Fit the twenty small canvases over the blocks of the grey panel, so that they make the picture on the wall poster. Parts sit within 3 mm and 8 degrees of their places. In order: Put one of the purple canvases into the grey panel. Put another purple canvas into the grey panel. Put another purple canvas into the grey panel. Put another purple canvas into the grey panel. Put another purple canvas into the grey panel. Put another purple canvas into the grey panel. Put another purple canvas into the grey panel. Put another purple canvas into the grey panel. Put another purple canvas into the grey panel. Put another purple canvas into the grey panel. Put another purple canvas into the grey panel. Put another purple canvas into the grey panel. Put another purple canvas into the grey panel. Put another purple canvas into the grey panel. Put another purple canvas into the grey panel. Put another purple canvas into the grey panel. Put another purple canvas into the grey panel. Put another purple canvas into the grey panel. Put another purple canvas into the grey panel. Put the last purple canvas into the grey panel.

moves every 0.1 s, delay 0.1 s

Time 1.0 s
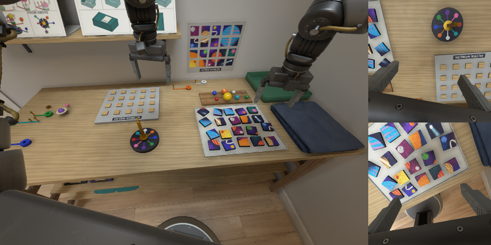C547 R583584352500600500598500481110e605503294 L470570370500600500402500519110e428492322 E512548

hold
R500497500 L500497500
R500490500e500491500 L500490500e500491500
R500483500e500482500 L500483500e500482500
R499480500e501479500 L500480499e499479501
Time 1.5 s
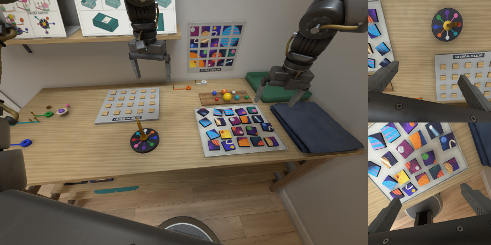C547 R583584352500600500598500480110e605502294 L470570370500600500402500520110e428492322 E512548

R500485499e501484500 L500485499e499484501
R500493499
L500498501
hold
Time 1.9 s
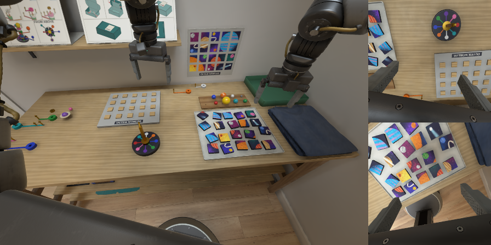C547 R583585352500600500598500481110e605503294 L470571370500600500402500519110e428492323 E512548

hold
hold
hold
R500499500 B500500498
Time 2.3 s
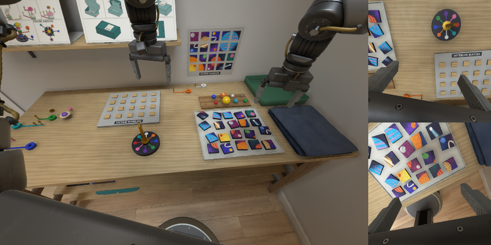C547 R583585352500600500598500481110e605503294 L470570370500600500402500520110e428492322 E512548

L500500500 B500500492
B500500482
B500500472
R502500499 L503499499 B500500464
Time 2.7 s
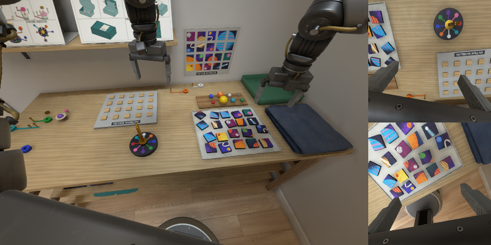C547 R583584352500600500598500481110e606503294 L470570370500600500402500519110e428492322 E512548

R502500499 B500500456
R502500499 B500500450
B500500442
L501500500 B500500436
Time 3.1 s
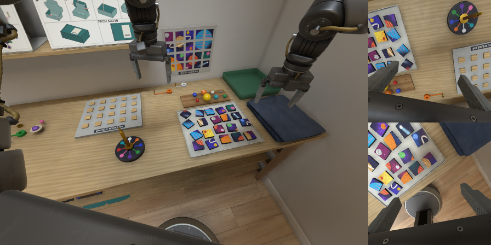C547 R583584351500600500598500481110e604503296 L470570370500600500402500520110e426492321 E512548

B500500430
R501500499 B500500426
R501500499 B500500421
B500500418
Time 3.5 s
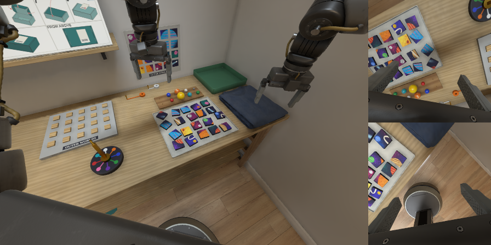C547 R583584351500600500598500481110e606503294 L470570370500600500402500520110e429492322 E512548

B500500415
B500500414
B500500413
B500500413
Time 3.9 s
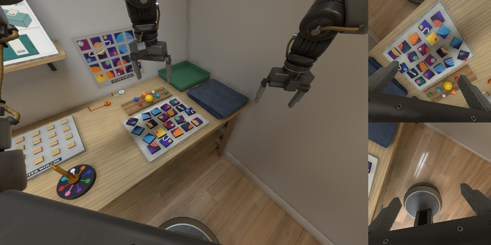C547 R584584351500600500598500481110e603503297 L470570370500600500402500520110e425492320 E512548

B500500416
R500499499 B500500418
B500500423
B500500426
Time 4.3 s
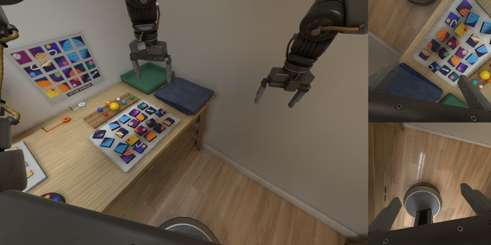C547 R584585351500600500598500481110e603503297 L470570370500600500402500520110e425492320 E512548

B500500431
R499500500 B500500438
B500500445
B500500450
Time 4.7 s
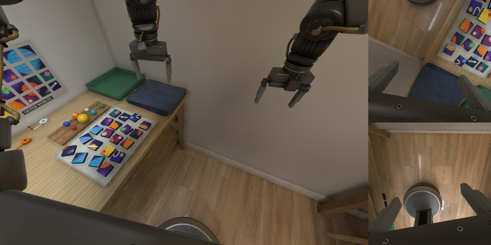C547 R583585351500600500598500481110e604503296 L470570370500600500402500520110e426492321 E512548

B500500459
B500500467
R499500500 L498500500 B500500476
R498500501 B500500485
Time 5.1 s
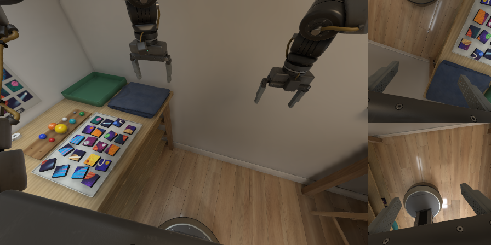C547 R583585351500600500598500481110e605503295 L470570370500600500402500520110e427492322 E512548

L497500499
R498499501 B505500507
B514500522
R498500502 L499500502 B524501538
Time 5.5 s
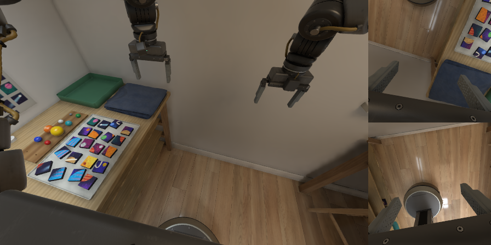C547 R583584352500600500598500481110e606503293 L470570370500600500402500519110e428492323 E512548

B533501551
L497503504 B541502562
R498501503 B546503570
R498500501 B548503575
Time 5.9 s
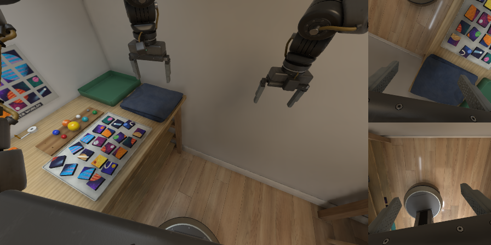C547 R583585352500600500598500481110e606503289 L469570370500600500402500519110e429492321 E512548

B550503575
B548503572
B543503567
B537502557
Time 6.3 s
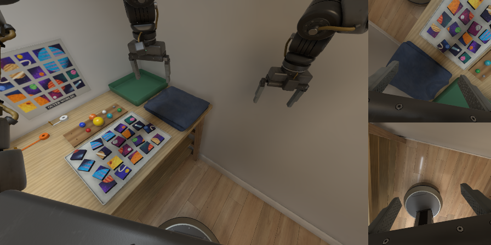C547 R583585352500600500598500481110e605503294 L469570370500600500402500519110e427492322 E512548

B530502544
B519501529
R502498496 L502498497 B509501515
R503498495 L503498497
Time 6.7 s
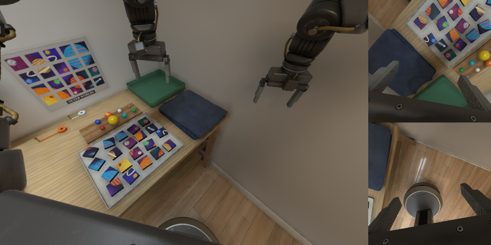C547 R583585352500600499598500481110e605503293 L469571369500600500402500519110e428492321 E512548

R503499496 L503498497
hold
hold
hold
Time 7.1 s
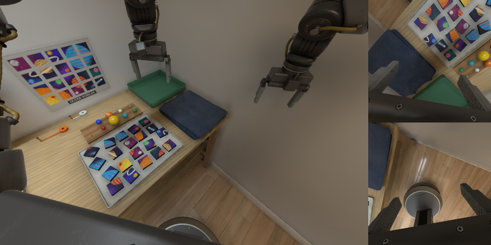C547 R583584352500600500598500481110e605503295 L470570370500600500402500520110e428492323 E512548

hold
R500499499
hold
hold
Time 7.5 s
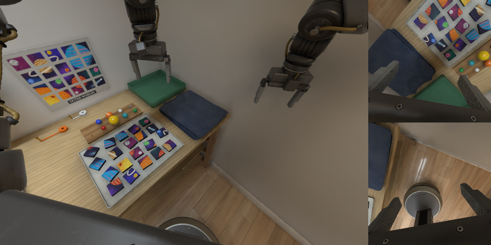C547 R583584352500600500598500481110e605503294 L470570370500600500402500520110e428492322 E512548

hold
hold
B500500506
B500500519
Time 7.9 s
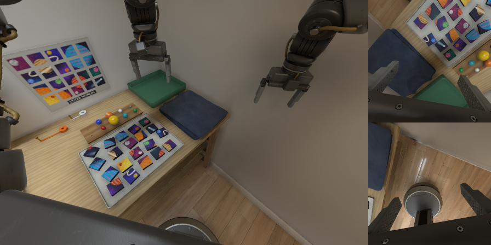C547 R583584352500600500598500481110e605503294 L470570370500600500402500520110e428492322 E512548

B500500535
R497499501 L497500500 B500500550
B500500561
R497500501 L496500500 B500500571
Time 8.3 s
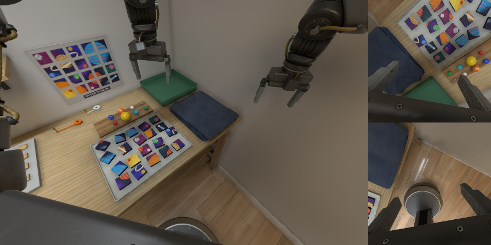C547 R583584352500600500598500480110e605503294 L470570370500600500402500520110e427492322 E512548

R498500500 B500500575
B500500575
B499500571
B499500565
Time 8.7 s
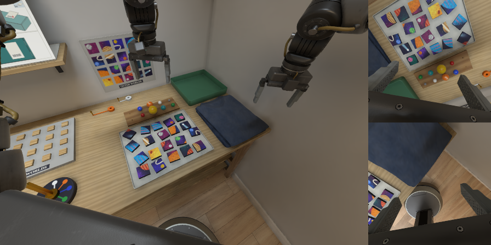C547 R583584352500600500598500481110e607503292 L469570370500600500402500519110e430492324 E512548

B499500555
B500500542
R502500499 L502500500 B500500526
L503500500
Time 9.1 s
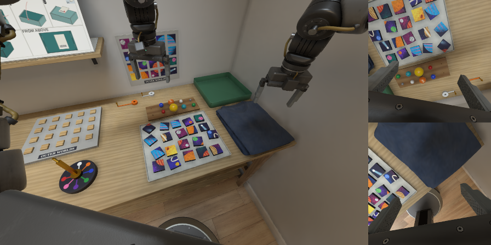C547 R583584352500600500598500481110e606503293 L469570370500600500402500520110e429492323 E512548

R504500499 L504500500
hold
R501500499
hold
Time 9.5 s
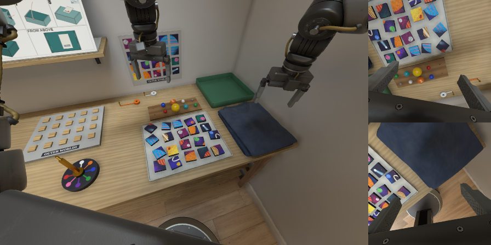C547 R583584352500600500598500480110e605503294 L470570370500600500402500520110e427492322 E512548

hold
hold
hold
hold
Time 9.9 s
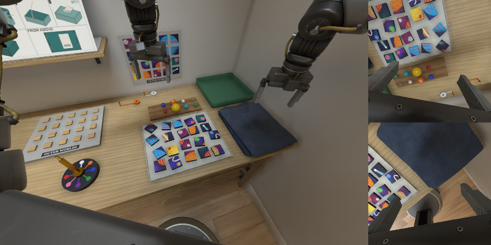C547 R583584352500600500598500481110e605503294 L470570370500600500402500520110e428492322 E512548

E510497
E532490
E557483
E568479
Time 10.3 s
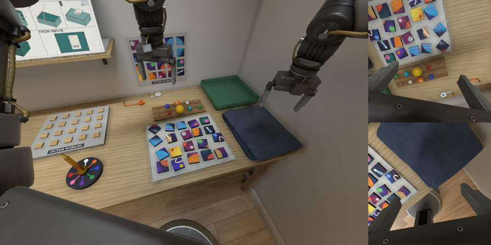C546 R591585346500600500597500474110e609503287 L478571371500600500403500526110e434493326 E515547

E557483
hold
hold
hold
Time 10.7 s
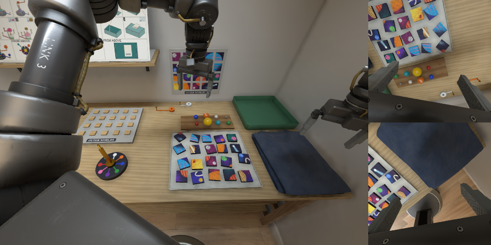C542 R614586322500600500589500454110e619505261 L510572372500600500411500546110e457494338 E528543

hold
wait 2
L500502499500501500460
L502513494498507502460
L504526489495513503460
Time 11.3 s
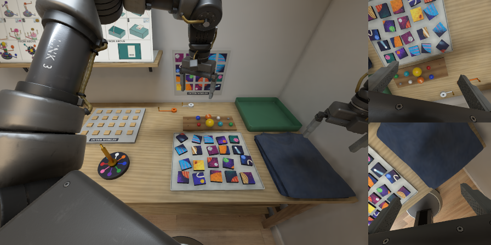C542 R615586321500600500588500453110e619505260 L512572371500600500412500548108e458494338 E529543

L505537484494517504467
L505541484494518505500
L505542484494519505500
L504542486494518505500
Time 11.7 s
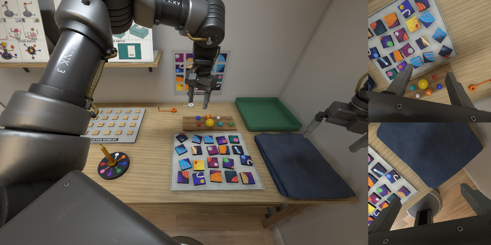C542 R615586321500600500588500453110e619505259 L513585366494600494424500565060e462500342 E529543

L503542487495518506500
L503543489496518506500
L503543490496518506500
L502543492496517506500
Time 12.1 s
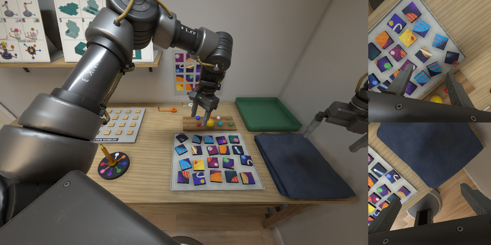C542 R615586321500600500588500453110e619505259 L515602361484598489443500582060e472509344 E529543

L501543493497518507500e529531502
L500543494497518507500e527534502
L500542495498518507500e528535500
L499540497498518507500e529530495
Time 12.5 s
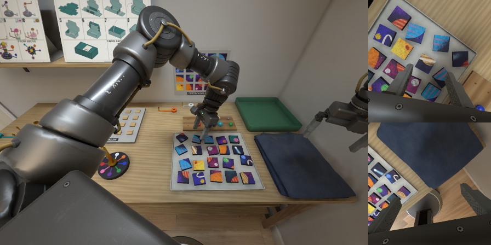C542 R615586321500600500588500453110e619505259 L515619358472596489464500593060e484521345 E529543

L499534498499518507500
L499525499499517507500
L500514500500511504500
L500506500500505502500
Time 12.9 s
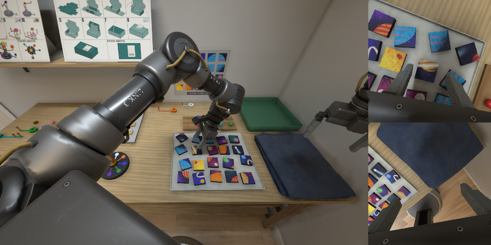C542 R615586321500600500588500453110e619505259 L515633357461592495488500599060e495531343 E529543

hold
hold
hold
L500505499500499500500
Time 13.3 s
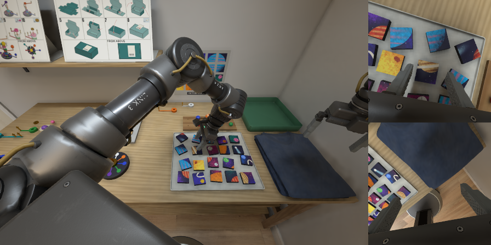C542 R615586321500600500588500453110e619505259 L515635357459591497493500600060e497532342 E529543

L499511498e498511504
L499514499e498516505
L499514500e499515504
L500513500e499513503
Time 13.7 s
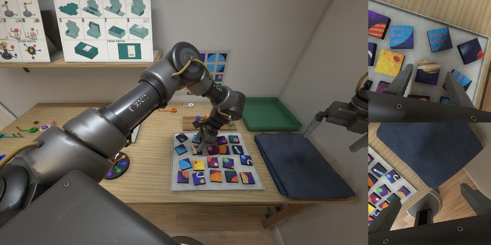C542 R615586321500600500588500453110e619505260 L515638357459591496492500600060e496536343 E529543

L500512499e500511502
L500512500e501510501
L500512500e502509500
L500513500e502509500
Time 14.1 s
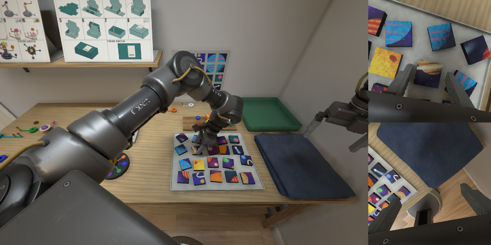C542 R615586321500600500588500453110e619505260 L515642357459591496492500600060e497541344 E529543

L500512500
L500510500
L500506500
L500502500
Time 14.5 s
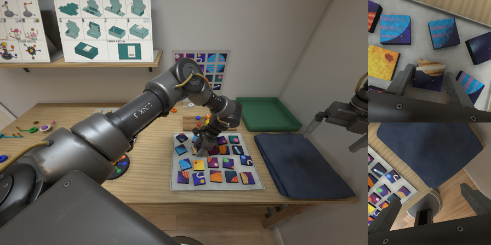C542 R615586321500600500588500453110e619505259 L515648357459591496492500600060e498545343 E529543

hold
L500500500500500500482
L500500500
hold
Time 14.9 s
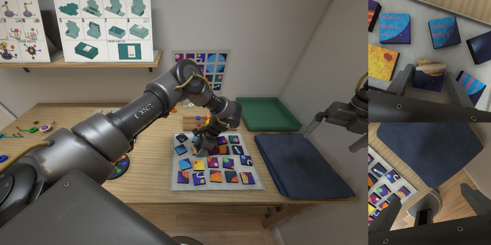C542 R615586321500600500588500453110e619505260 L515649357459591497492500600060e498545343 E529543

hold
hold
hold
hold
hold
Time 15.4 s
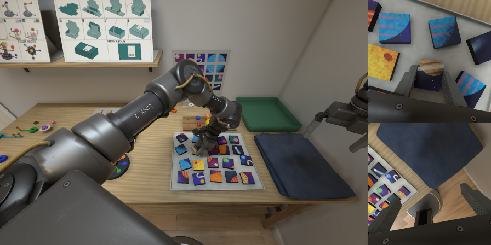C542 R615586321500600500588500453110e619505260 L515649357459591496492500600045e498546343 E529543

L499487500
L497474501500501500500
L483470508500506499500
L465476515500512500500
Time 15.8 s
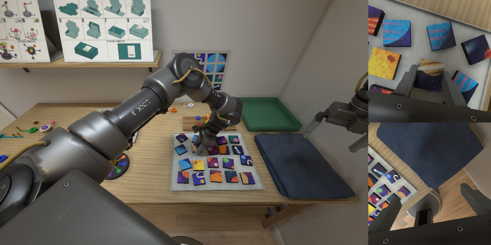C542 R615586321500600500588500453110e619505259 L514642357459591497493500600045e496542344 E529543

L451482521500516500500
L447486524500517500500e452480518
L445488525500517500500
L446490524500517500500e448488515
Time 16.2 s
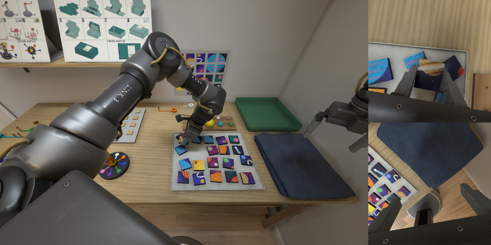C542 R615586321500600500588500453110e619505259 L496635365460592506514500599045e481531350 E529543

L445492524500517500500e444492514
L445494524500517501500
L444495525500517501500e441498508
L445495525500517500500e438501505
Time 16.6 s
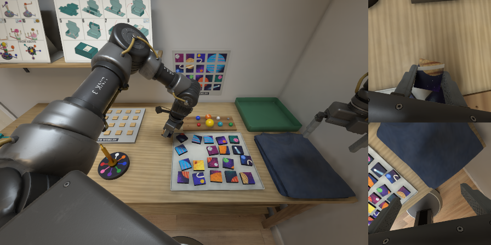C542 R615586321500600500588500453110e619505260 L474633375462591515537500593045e459528355 E529543

L445497524500517500500e434505502
L445497524500517500500e434506497
L445498524500517500500e432511493
L446499524500517500500e432515489
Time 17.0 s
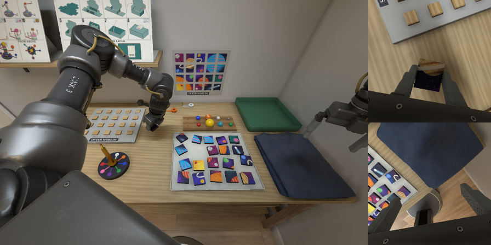C542 R615586321500600500588500453110e619505259 L452631385467592523558500582045e434529356 E529543

L446499524501517500500e431519484
L445500524501517500500e432523479
L445501524501517501500e439522476
L446502523500517501500e444524473
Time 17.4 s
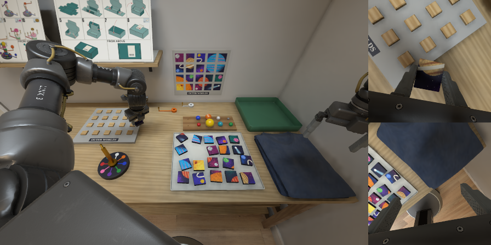C542 R615586321500600500588500453110e619505259 L433631393473592530573500568045e406536350 E529543

L447503523500517500500e449525471
L446503523500517500500e455525471
L447504524501517500500e464519473
L446505524501518500500e471516477
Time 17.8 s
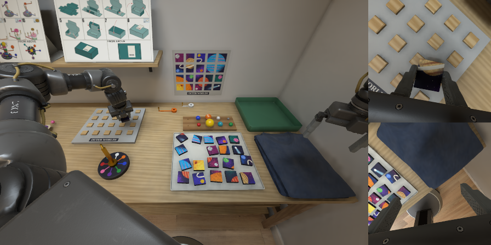C542 R615586321500600500588500453110e619505259 L409632403481592535588500548045e386545339 E529543

L447506524501518500500
L447507523500518500500
L449509523501517500500
L451512523501517500500
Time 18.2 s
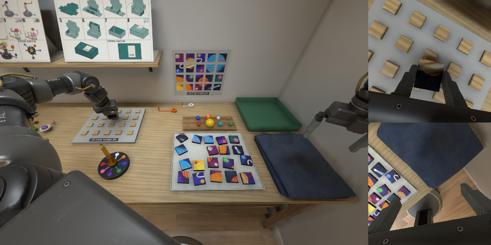C542 R615586321500600500588500453110e619505260 L389635412489592539596500528045e377550331 E529543

L458513520501517500500
L468512516500517500500
L482508509500511500500
hold
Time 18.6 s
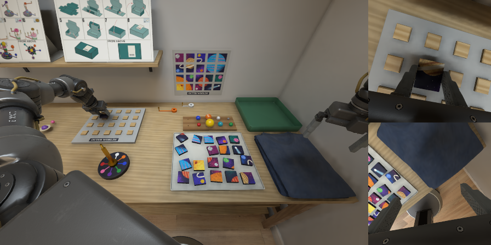C542 R615586321500600500588500453110e619505259 L371640420499592540600500503045e379553333 E529543

hold
hold
hold
hold
